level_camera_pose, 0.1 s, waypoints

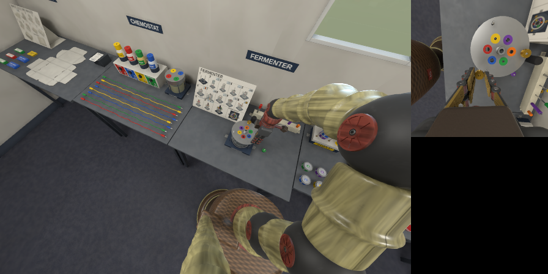R 290 731 343, 0 100 -1, 30 1 95, 24. Base. Camera 1722, 0 90 44, 100 0 0
R573683336500600499530501595024 B500500500

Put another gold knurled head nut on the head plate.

R567682339500600500499500600014 B500500501
